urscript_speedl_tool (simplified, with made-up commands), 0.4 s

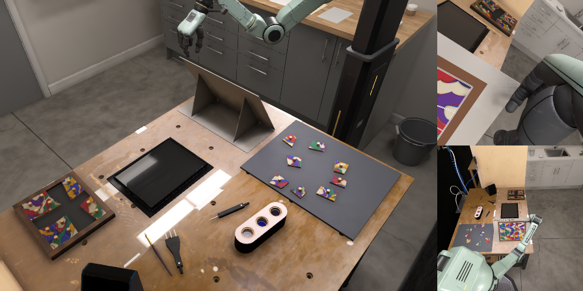R -112 766 1381, -1 100 0, -75 0 -66, 17, tips 19 31 148, 20 81 150, 8 53 89, -13 49 79. Base. Camera 1027, 0 69 72, 100 0 0

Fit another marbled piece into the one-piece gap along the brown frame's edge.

speedl(in_tool([0.237, 0.084, -0.128, 0.01, 0.00, -0.20]), a=5)
rq_move(217)
set_thumb([0.000, 0.000, 0.000])
set_index([0.000, 0.000, 0.000])
set_middle([0.000, 0.000, 0.000])
set_ring([0.000, 0.000, 0.000])
set_base([0.000, 0.000, 0.000])
